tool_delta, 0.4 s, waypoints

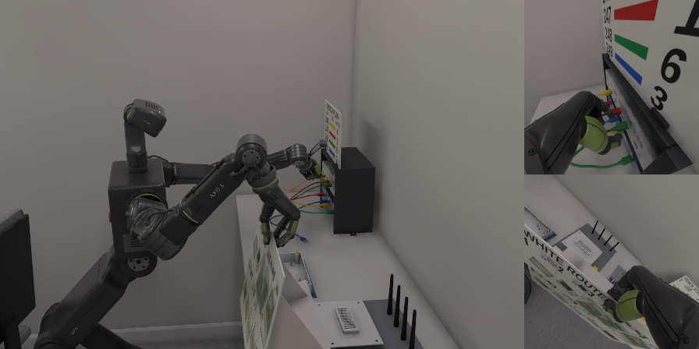R 15 531 1116, -27 96 -5, 94 27 20, 0, tips 15 36 124, 21 49 125, 4 48 124, -12 46 120, -28 48 109. L 233 711 2033, 55 83 10, 10 6 -99, 19, tips 16 -24 124, 15 -70 126, 6 -44 72, -10 -41 64, -21 -39 60. Base. Camera 905, -1 32 95, 100 2 0

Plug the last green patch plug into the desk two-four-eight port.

R500500499500500500500t498528487i498482492m501496498r501496498l500500500 L498515466495500507499t500500500i500500499m500500501r500501501l501500500
